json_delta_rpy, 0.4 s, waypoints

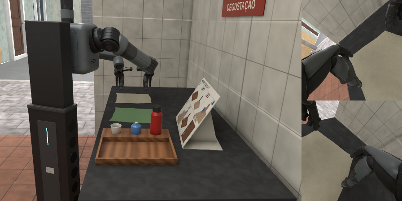R 716 -225 89, -1 0 -100, 93 37 -1, 83, tips 17 -3 124, 28 97 125, 6 97 125, -17 97 121. L 648 -47 88, -1 0 -100, -93 -37 1, 84, tips 17 4 124, 28 -96 125, 6 -97 125, -17 -97 121. Base. Camera -1189 -814 577, 92 26 -29, 29 -96 4

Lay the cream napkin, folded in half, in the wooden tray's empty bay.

{"right": {"position": {"x": -0.1, "y": 0.0, "z": -67.9}, "rotation": {"roll": -0.3, "pitch": 1.1, "yaw": 0.5}, "thumb": {"thumb_x": 0.1, "thumb_y": 0.3, "thumb_z": 0.0}, "index": {"index_x": 0.1, "index_y": -0.1, "index_z": 0.0}, "middle": {"middle_x": 0.0, "middle_y": -0.2, "middle_z": 0.0}, "ring": {"ring_x": -0.2, "ring_y": -0.1, "ring_z": 0.0}}, "left": {"position": {"x": -2.8, "y": -1.6, "z": -67.7}, "rotation": {"roll": -0.6, "pitch": 1.6, "yaw": 0.4}, "thumb": {"thumb_x": 0.2, "thumb_y": -0.6, "thumb_z": -0.1}, "index": {"index_x": 0.1, "index_y": -0.1, "index_z": 0.0}, "middle": {"middle_x": 0.0, "middle_y": 0.4, "middle_z": 0.0}, "ring": {"ring_x": 0.0, "ring_y": 0.4, "ring_z": 0.0}}}
